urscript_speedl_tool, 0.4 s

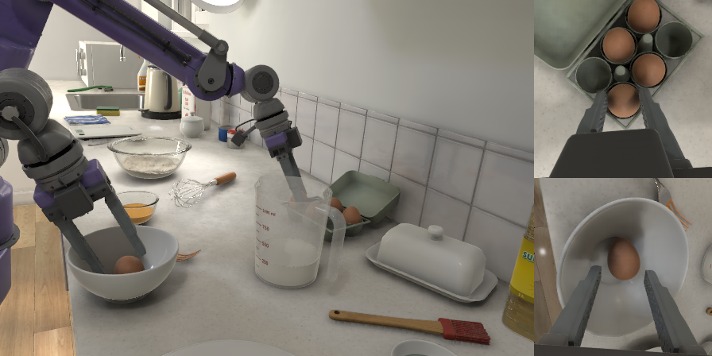R -188 301 531, 36 91 22, 85 -42 31, 49. L 88 300 829, 42 90 -7, -17 0 -98, 36. Camera 359, 2 31 95, 100 -6 0

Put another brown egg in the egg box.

speedl(in_tool([0.001, -0.001, 0.053, 0.00, 0.00, 0.00]), a=5) # right
rq_move(99) # right
speedl(in_tool([-0.008, -0.002, 0.016, 0.00, 0.00, 0.00]), a=5) # left
rq_move(147) # left
